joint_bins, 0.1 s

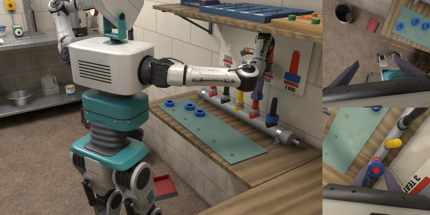R joints 81 66 -64 77 82 -107 -80, 480 -493 168, 0 0 -100, 100 -2 0, 53. L joints 145 47 -108 115 -48 97 -116, 328 196 325, 0 0 -100, 0 -100 0, 128. Torso joints 391. Base. Camera -879 -827 718, 76 49 -42, 54 -84 -1

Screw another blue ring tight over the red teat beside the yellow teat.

122 129 127 129 128 135 128 93 128 128 128 128 128 128 128 255 128 128 128 128
